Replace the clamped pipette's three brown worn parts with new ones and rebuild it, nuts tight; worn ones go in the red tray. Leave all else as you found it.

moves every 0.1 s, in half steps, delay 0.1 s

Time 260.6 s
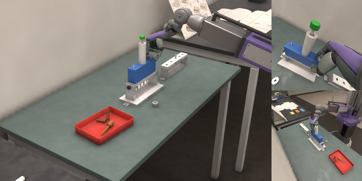C528 R517668640485596478417499556015t517525622i518573624m506536587r492531578l482532570e571627626

R536498562
R511498566t499499500i494491499
R466496548i498487499
R443498513i500497500
R452498477i500501500
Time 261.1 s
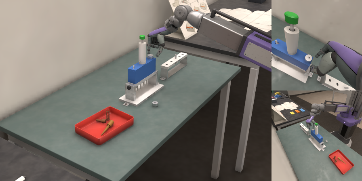C528 R515668652486597478417500556014t515524622i515569623m506536587r492531578l482532570e567626636

R468498454
R472498445i500501500
R501500443t515504501
R539500452t515512500
R561498485t504505500
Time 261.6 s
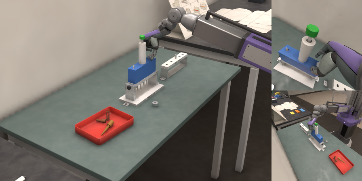C528 R511668641486597479417500556016t515522622i515571623m506536587r492531578l482532570e564626628

R552498521t499501500
R539498547
R536498562t498499500i498498500
R508498565i496490499
R463496547i498487499
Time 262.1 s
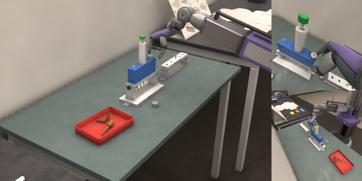C528 R521668649485597479417500556015t515525622i516573623m506536587r492531578l482532570e573627633

R443498513i499497500
R455498478i500501500
R468498454
R472498445
R500500442t515503501
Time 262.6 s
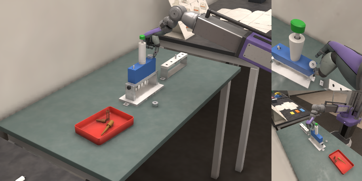C528 R511668646486597479417500556022t499517621i515571623m506536587r492531578l482532570e564626631

R538500447t521509501
R559500486t507505499
R551498523t500501500
R539498547t497500500
R538498561
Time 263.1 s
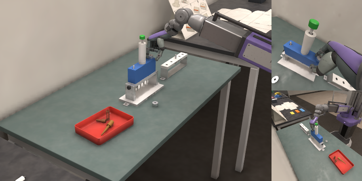C528 R518668640485596478417499555017t518524622i519575624m506536587r492531578l482532570e571627626

R512498567t498500500i494492499
R468498553i496485499
R443498513i499496500
R452498477i500501500
R476496470
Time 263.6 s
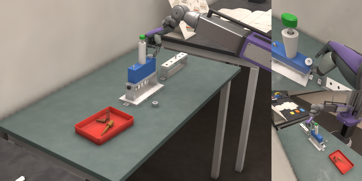C528 R513668651486597479417500556016t510523622i515570623m506536587r492531578l482532570e566626635

hold
Rt512503501
Rt515504501
R498500492t518504500
R494500485t520506500
R482500466t521506500
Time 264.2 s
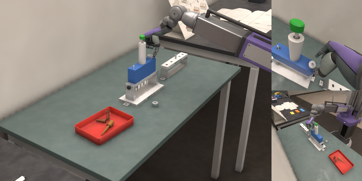C528 R512668649486597479417500556019t504520621i515571623m506536587r492531578l482532570e565626633

R482500453498496501500t523508499
R499500459499482503500t524514498
R526500489500468500500t503506499
R536498518500462500500t492499501
R529498529500466500500t489496501
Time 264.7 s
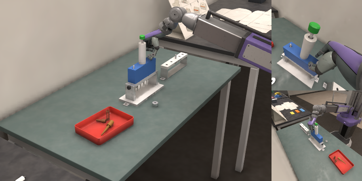C528 R513668643490597477408500539012t524527621i515571623m506536587r492531578l482532570e566627633

R518498522498480501500t492497501
R507498508t496498500
hold
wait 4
Rt499503500i500493499
Rt500505500i501491499
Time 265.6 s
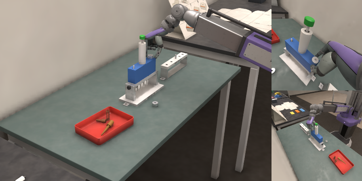C528 R515668646492597475405500531014t515524622i515570623m506536587r492531578l482532570e567627639

Rt500505500i501493499
Rt500504500i500501500
Rt500501500
Rt501513496i502486497m500499498r500499498l501500499
Rt503526489i505470491m500498496r500499496l501499497
Rt505536481i507460484m500498496l502499496
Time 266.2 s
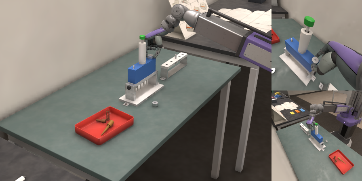C528 R515668646492597475405500531008t515529622i515568623m506536587r492531578l482532570e567627639

R503498498500504500500m500498496r500499496l502499496
R503498498500512500500t505532484i502465485m501498496r500499496l502500496
R504498500500520500500t506526488i502470489m501498496r500499496l501500496
R504498502500524500500t508529486i504466487m500499496r500499496l501499496
R504498502500524500500t510533483i505463484m500499496r500499496l501500496
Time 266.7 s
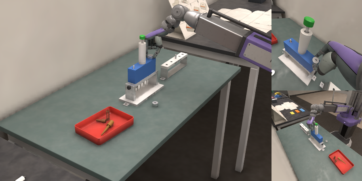C528 R515668645490597476408500538003t512532621i518566623m507533580r492530572l483531563e568627636

R504498500500522500500t508526488i500470489m500499496r500499496l501500496
R505498501503522501500t508519493i500478494m500499496r500499496
R506498503503524501500t507522490i502475492m500499496r500499496l500500498
R504498502500520500500t507526488i502470489m500500497r500500496l500500498
R503498501500514500500t507529486i505467487m500500497
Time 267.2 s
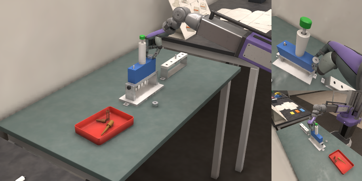C528 R516668646485597479418499557003t515531621i517566623m507531574r492528566l483530558e569627630

R503498501500510500500t507533483i505464485m500501498
R504498500500508500500t508535481i506463484m500501498r500501498
R504498500500508500500m500501498
R504498500500508500500
R503496501500508500500
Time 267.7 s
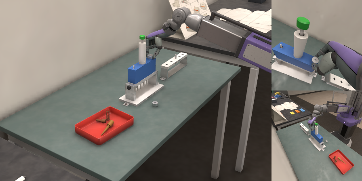C528 R515668646483597480423500564003t514532621i516566623m507532570r492529564l483531556e569627628

R503496501500508500500
R504498500500508500500
R504498500500510500500
R503498501500510500500
R503498501500508500500t511534482i506462484
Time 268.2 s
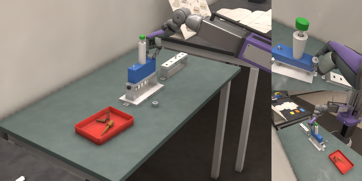C528 R515668645482597481427500569003t513532621i517566623m507533570r492529564l483530556e568627626

R503498501500506500500
hold
hold
R503498501500500500500
hold
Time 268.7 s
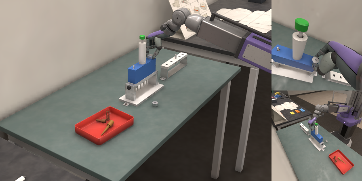C528 R515668645482597482429500570003t513532621i516566623m507533570r492529564l483530556e568627625

Rt513534481
hold
hold
Rt508522491i503476493
Rt500504499i500496499r500500499
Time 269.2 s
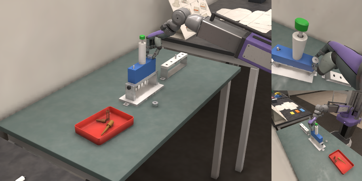C528 R515668645482597482429500570003t514531621i516566623m507533570r492529564l483530556e568627625

Rt499500500i500501500r500499500
Rt500499500r499500500
Ri500501500r500501500
Rt501499500r500501500
Rt500497499i500503500
Rt502490500i500508500m500502505r499500503l499501504
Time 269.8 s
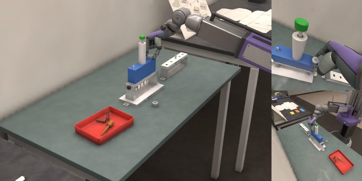C528 R515668645482597482429500570008t513528621i516569623m507533570r493529565l483530556e568627625

Rt501491500i499508500m500502510l500500505
Rt501495501i499504500m500501507r499501510l500501510
Ri499500500m499502509l500500505
Rt501501501i500498500m499502505r500501507l500501508
Ri500497500m500501503r500501503l500501506
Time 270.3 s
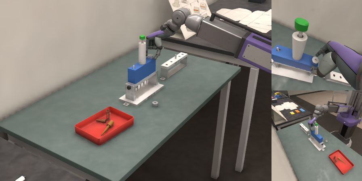C528 R515668645482597482429500571020t514521622i515575623m506535582r492530575l482531565e568627625

Ri500498500m500501503r500501503
R502488499
R503466498502498499500l500501502
R510452482509494495500m500501502
R525458448517486490500m500500502
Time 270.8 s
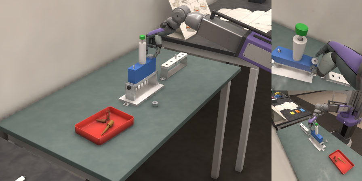C528 R516664645482597482429500570019t515521622i515574623m506536585r492531579l482532570e568625625

R537480418525480488500
R542508406529478486500
R536532407529478483500
R524548414528478481500
R513558420529478483500
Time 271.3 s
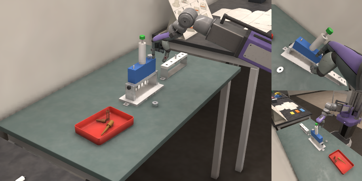C528 R525667623498600506416495554019t515521622i515574623m506536586r492531579l482532570e573625600

R506566427529478483500
R497572432529476483500
R485580439529476483500
R479586448528478484500
R475592457526480485500
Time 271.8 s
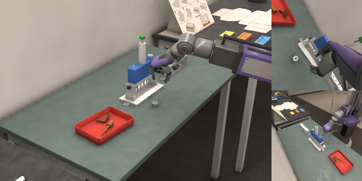C528 R523686608509594532407496535019t515521622i515573623m506536586r492531579l482532570e570642580

R476584468522482487500
R484564481516486491500
R494540490509492495500
R499518498503496498500
hold
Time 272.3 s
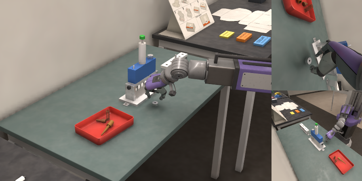C528 R519701603512588545403500525019t515521622i515573623m506536586r492531579l482532570e566656573

R503498501500500500500
hold
hold
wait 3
R503512501
R503526501
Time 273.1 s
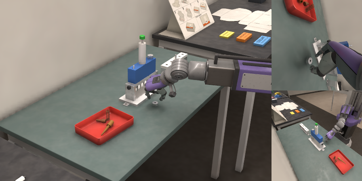C528 R519701603512588545403500525019t515521622i515573623m506536586r492531579l482532570e566656573

R503530501
R503526501
R504516500
hold
R502498499
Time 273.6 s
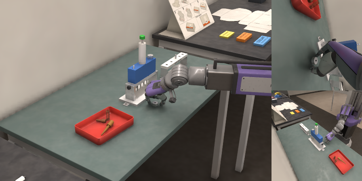C528 R520707603512588545403500525019t515521622i515573623m506536586r492531579l482532570e567661573

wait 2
Rt500504500i500497500
Rt500505500i500493500
Rt500505500i500495500
Rt500505500i500495500
Rt500505500i500495500
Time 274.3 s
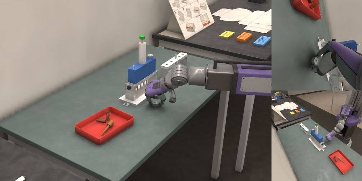C528 R519707603512588545403500525011t515527622i515568623m506536586r492531579l482532570e566661573

Rt500505500
Rt500505498i500494499r500500498l500500499
Rt501511496i502488498m500499496r500499496l501499497
Rt502516494i503482496m500498496l501499496
Rm500498496r500499496l502499496
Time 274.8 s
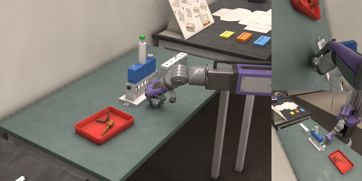C528 R519707603512588545403500525007t515529622i516565623m506535584r492531576l482531568e566661573

Rt501518494i502483496m500498496r500499496l502499496
Rm500498496r500499496l501500496
Rm500499496r500499496l501499496
Rt502518494m500499496r500499496l501499496
Rm501499496r500499496l501500497
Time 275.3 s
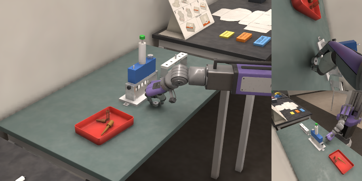C528 R519707603512588545403500525005t515528622i516564622m506533578r492529571l484530561e566661573

R501496502t502517494i502485496m501499496r500499496l500500498
R501478502m500499496r500499496l500501498
R501456502
R498432504t502517494i503483496m500500497r500500496l500501499
R491414508
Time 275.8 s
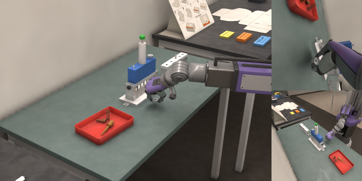C528 R519699603512588545403500525005t515529622i515565623m507532573r492528567l484531558e566655574

R482404513
R477398516m500501498r500500497
R472400519
R468400521
R461406525
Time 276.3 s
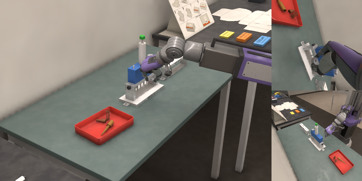C528 R513675607512588545403500525005t516528622i516564623m507533570r492528564l483531557e559634577

R455414531
R443436538
R438464541
R449490535
R465506523
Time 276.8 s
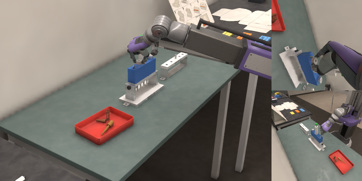C528 R499662616512588545403500525005t516528622i516564623m507533570r492528564l483531557e545622585

R484508512
R496502505
hold
hold
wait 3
R503500501501500502500
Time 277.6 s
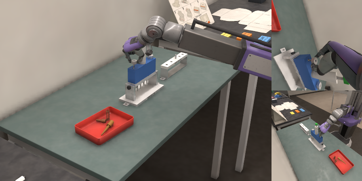C528 R496663618512588545403500525005t516528622i516564623m507533570r492528564l483531557e542623586

R500504500504500502500
R500508500505500501500
R500510500
R503510501
R503510501
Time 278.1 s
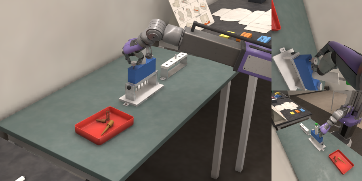C528 R496666618511587548403498525005t516528622i516564623m507533570r492528564l483531557e542626585

R503510501
hold
hold
hold
R503498501497500499500t502515496i501486497
R503498501495500499500t501506499i501494499r500500499l501500500
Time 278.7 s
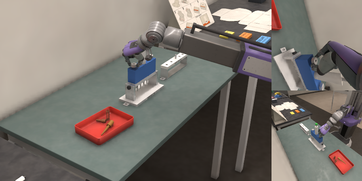C528 R496667618511587548403498525005t516529622i516564623m507533570r492528564l483531557e542628585

Rt500499500i501500500r500501500l499500500
R507498500i500501500r499500500l500500501
R524500497i500501500r499500500l500500501
R538502498t500499500r500499500l501500500
R539502519t500497500i500498500
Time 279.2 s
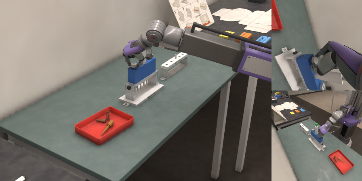C528 R498667617511588546403499525011t516527622i516573623m507533570r492528565l483531557e545627586

R524502541t500496500i501495500m500500503r500500502l500500502
R485502541499500498500i500490499m500501510r500500503l500499505
R447500520i500492499m499502510r499502507l500500509
R444498487i499497499m500501505r500501506l500500505
R467496459t499500500i499501500m500501506r500501505l500500505
